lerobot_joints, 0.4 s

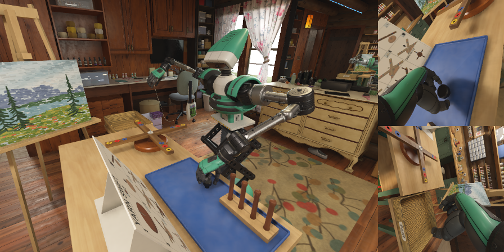R joints 87 103 -55 124 97 -64 -31, 438 -391 279, 37 -34 -86, 69 72 1, 53, tips 15 13 124, 21 80 126, 4 81 125, -12 81 122, -27 83 109. L joints 63 104 -75 104 119 -38 -42, 412 484 35, 0 1 -100, -90 44 0, 29, tips 15 -16 124, 15 -77 125, 6 -44 74, -10 -40 66, -21 -39 60. Torso joints 232. Base. Camera 707 1015 536, -34 -86 -39, -93 37 1
{"right_j1.pos": 87.3, "right_j2.pos": 102.6, "right_j3.pos": -54.5, "right_j4.pos": 123.9, "right_j5.pos": 96.8, "right_j6.pos": -63.5, "right_j7.pos": -30.9, "right_grip.pos": 55, "right_thumb_x.pos": 15.0, "right_thumb_y.pos": 12.8, "right_thumb_z.pos": 124.4, "right_index_x.pos": 20.8, "right_index_y.pos": 80.2, "right_index_z.pos": 125.6, "right_middle_x.pos": 3.8, "right_middle_y.pos": 80.8, "right_middle_z.pos": 125.4, "right_ring_x.pos": -12.5, "right_ring_y.pos": 80.6, "right_ring_z.pos": 121.9, "right_little_x.pos": -27.3, "right_little_y.pos": 83.1, "right_little_z.pos": 109.3, "left_j1.pos": 62.8, "left_j2.pos": 104.4, "left_j3.pos": -75.3, "left_j4.pos": 103.7, "left_j5.pos": 118.7, "left_j6.pos": -37.7, "left_j7.pos": -42.2, "left_grip.pos": 31, "left_thumb_x.pos": 14.9, "left_thumb_y.pos": -16.0, "left_thumb_z.pos": 124.5, "left_index_x.pos": 14.9, "left_index_y.pos": -77.0, "left_index_z.pos": 125.2, "left_middle_x.pos": 6.3, "left_middle_y.pos": -43.8, "left_middle_z.pos": 74.3, "left_ring_x.pos": -10.3, "left_ring_y.pos": -39.9, "left_ring_z.pos": 66.2, "left_little_x.pos": -21.2, "left_little_y.pos": -39.3, "left_little_z.pos": 59.7, "t1.pos": 231.5, "forward.pos": 0.0, "left.pos": 0.0, "turn_left.pos": 0.0}

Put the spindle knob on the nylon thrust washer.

{"right_j1.pos": 87.3, "right_j2.pos": 102.6, "right_j3.pos": -54.5, "right_j4.pos": 123.9, "right_j5.pos": 96.8, "right_j6.pos": -63.5, "right_j7.pos": -30.9, "right_grip.pos": 55, "right_thumb_x.pos": 15.1, "right_thumb_y.pos": 12.3, "right_thumb_z.pos": 123.6, "right_index_x.pos": 20.8, "right_index_y.pos": 80.2, "right_index_z.pos": 125.7, "right_middle_x.pos": 3.8, "right_middle_y.pos": 81.0, "right_middle_z.pos": 125.2, "right_ring_x.pos": -12.5, "right_ring_y.pos": 80.8, "right_ring_z.pos": 121.9, "right_little_x.pos": -27.2, "right_little_y.pos": 82.5, "right_little_z.pos": 109.3, "left_j1.pos": 62.8, "left_j2.pos": 104.4, "left_j3.pos": -75.3, "left_j4.pos": 103.7, "left_j5.pos": 118.8, "left_j6.pos": -37.7, "left_j7.pos": -42.2, "left_grip.pos": 5, "left_thumb_x.pos": 14.9, "left_thumb_y.pos": -29.3, "left_thumb_z.pos": 122.9, "left_index_x.pos": 15.7, "left_index_y.pos": -63.4, "left_index_z.pos": 123.7, "left_middle_x.pos": 6.3, "left_middle_y.pos": -43.7, "left_middle_z.pos": 72.2, "left_ring_x.pos": -10.3, "left_ring_y.pos": -40.9, "left_ring_z.pos": 64.2, "left_little_x.pos": -21.2, "left_little_y.pos": -39.3, "left_little_z.pos": 57.7, "t1.pos": 231.5, "forward.pos": 0.0, "left.pos": -0.1, "turn_left.pos": 0.0}
